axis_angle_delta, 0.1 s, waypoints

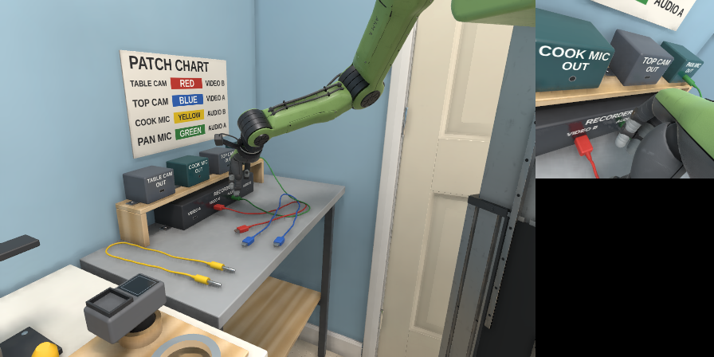R 320 -528 891, 12 -8 -99, -12 -99 7, 33, tips 15 22 125, 24 71 126, 6 71 125, -10 40 66. Base. Camera 492 298 1174, -29 -91 -29, -95 31 -1

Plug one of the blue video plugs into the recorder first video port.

position: -1.3 5.7 2.0; rotation: 0.01 0.16 0.99 25.2; gripper: 3.4; thumb: 0.0 -0.1 0.0; index: 0.0 0.1 0.0; middle: 0.0 0.0 0.0; ring: 0.0 0.0 -0.1
base: 0.0 0.0 0.0
